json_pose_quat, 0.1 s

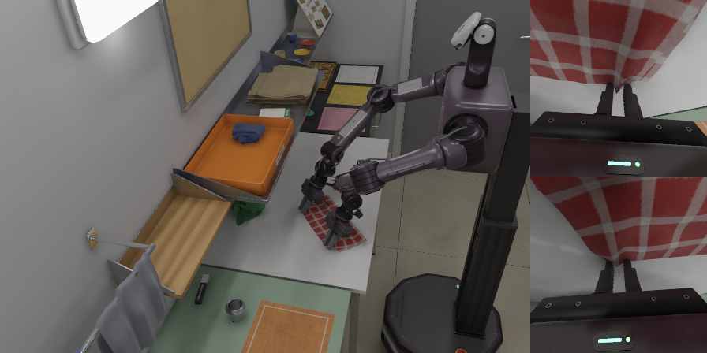R 631 13 17, 42 28 -86, -56 83 0, 15. L 490 200 17, 36 34 -87, -68 73 0, 15. Base. Camera 258 1483 1324, 27 -76 -59, -96 -28 -8
{"right": {"position": [0.631, 0.013, 0.017], "rotation": [0.249, -0.282, 0.923, 0.076], "gripper": 0.015}, "left": {"position": [0.490, 0.200, 0.017], "rotation": [0.241, -0.353, 0.899, 0.096], "gripper": 0.015}, "base": [0.000, 0.000, 0.000]}

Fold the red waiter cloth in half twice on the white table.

{"right": {"position": [0.630, 0.015, 0.015], "rotation": [0.247, -0.283, 0.924, 0.075]}, "left": {"position": [0.490, 0.199, 0.014], "rotation": [0.239, -0.354, 0.899, 0.095]}}
